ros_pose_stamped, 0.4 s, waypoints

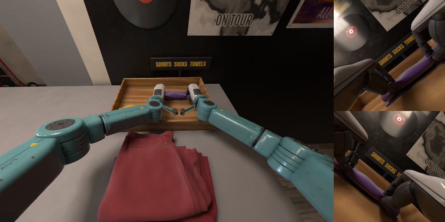R 767 -117 863, 66 11 -74, 74 1 67, 2, tips 16 34 125, 21 51 126, 7 52 127. L 764 23 864, 67 -8 -74, -74 -2 -67, 0, tips 17 -39 126, 22 -53 127, 3 -50 125. Base. Head 0 43. Camera 186 0 1283, 73 0 -68, 0 -100 0
right_pose: {position: {x: 0.7671, y: -0.1168, z: 0.8635}, orientation: {x: 0.640, y: 0.678, z: 0.288, w: 0.218}}
right_gripper: {position: 0.0021}
right_thumb: {thumb_x: 0.0156, thumb_y: 0.0342, thumb_z: 0.1248}
right_index: {index_x: 0.0209, index_y: 0.0508, index_z: 0.1257}
right_middle: {middle_x: 0.0066, middle_y: 0.0519, middle_z: 0.1271}
left_pose: {position: {x: 0.7641, y: 0.0231, z: 0.8637}, orientation: {x: -0.657, y: 0.662, z: -0.282, w: 0.224}}
left_gripper: {position: 0.0000}
left_thumb: {thumb_x: 0.0166, thumb_y: -0.0387, thumb_z: 0.1255}
left_index: {index_x: 0.0215, index_y: -0.0534, index_z: 0.1265}
left_middle: {middle_x: 0.0031, middle_y: -0.0500, middle_z: 0.1252}
base: {forward: 0.0000, left: 0.0000, turn_left: 0.000}
head: {pan: 0.000, tilt: 0.749}

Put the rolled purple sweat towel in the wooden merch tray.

right_pose: {position: {x: 0.7660, y: -0.1175, z: 0.8669}, orientation: {x: 0.640, y: 0.678, z: 0.288, w: 0.218}}
right_gripper: {position: 0.0018}
right_thumb: {thumb_x: 0.0154, thumb_y: 0.0332, thumb_z: 0.1238}
right_index: {index_x: 0.0210, index_y: 0.0627, index_z: 0.1266}
right_middle: {middle_x: 0.0042, middle_y: 0.0620, middle_z: 0.1252}
left_pose: {position: {x: 0.7629, y: 0.0229, z: 0.8672}, orientation: {x: -0.657, y: 0.663, z: -0.282, w: 0.223}}
left_gripper: {position: 0.0009}
left_thumb: {thumb_x: 0.0158, thumb_y: -0.0337, thumb_z: 0.1235}
left_index: {index_x: 0.0209, index_y: -0.0625, index_z: 0.1266}
left_middle: {middle_x: 0.0045, middle_y: -0.0622, middle_z: 0.1253}
base: {forward: 0.0000, left: -0.0001, turn_left: 0.000}
